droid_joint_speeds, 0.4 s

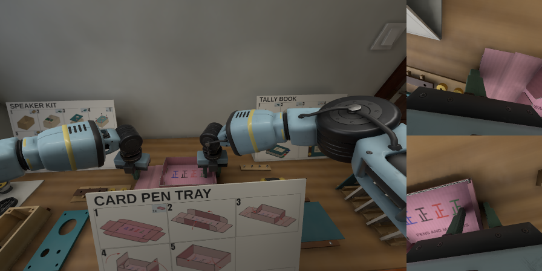R joints 128 11 -121 79 -76 65 -116, 555 -60 794, 0 -2 -100, -2 -100 2, 42. L joints 120 37 -108 88 85 -80 51, 562 255 795, 0 17 -99, -2 -98 -17, 0. Torso joints 368. Base. Camera 211 -5 1282, 78 -4 -63, -5 -100 0

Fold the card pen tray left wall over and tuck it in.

[0.00, 0.00, 0.00, 0.00, 0.00, 0.00, 0.00, 0.60, -0.03, 0.20, 0.21, 0.04, 0.24, 0.13, -0.23, 1.00, 0.000, 0.000, 0.000, 0.000]
